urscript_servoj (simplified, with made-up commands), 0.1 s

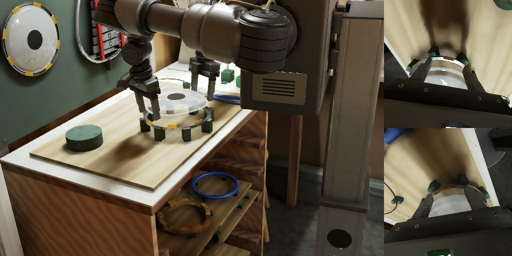R joints 98 49 -117 135 -63 -15 112, 385 -273 1005, 8 12 -99, -86 52 0, 75. L joints 97 -12 -117 75 -58 17 59, 497 -84 1004, -6 -10 -99, 86 -52 0, 75. Torso joints 861. Base. Camera -110 1098 1576, 33 -84 -43, -94 -35 -4
right: servoj([1.7022, 0.8488, -2.0492, 2.3520, -1.0969, -0.2603, 1.9578])
right: rq_move(81)
left: servoj([1.6929, -0.2133, -2.0364, 1.3090, -1.0178, 0.3029, 1.0323])
left: rq_move(81)
set_torso([0.861])
set_base([0.000, 0.000, 0.0000])

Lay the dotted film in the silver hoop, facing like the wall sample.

right: servoj([1.7019, 0.8497, -2.0492, 2.3524, -1.0964, -0.2606, 1.9573])
set_base([0.000, 0.000, 0.0001])
